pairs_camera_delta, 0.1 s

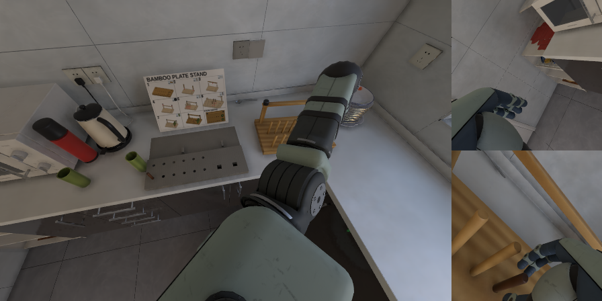R 407 -142 823, 0 55 83, 7 -83 55, 33, tips 13 17 105, 20 62 106, 5 62 105, -9 33 55. L -572 332 195, -1 55 84, 99 10 -6, 81, tips 13 10 103, 18 -89 104, 3 -89 105, -11 -90 102. Base. Head -48 56. Camera 1501, 0 -55 -83

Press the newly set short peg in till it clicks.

R: position x=+0 y=-6 z=-7 grip=-1 thumb thumb_x=+0 thumb_y=+0 thumb_z=+0 index index_x=+0 index_y=+0 index_z=+0 middle middle_x=+0 middle_y=+0 middle_z=+0 ring ring_x=+0 ring_y=+0 ring_z=+0 | L: position x=+0 y=+0 z=+0 | base forward=+0 left=+0 turn_left=+0.0 | head pan=+0.1 tilt=+0.0
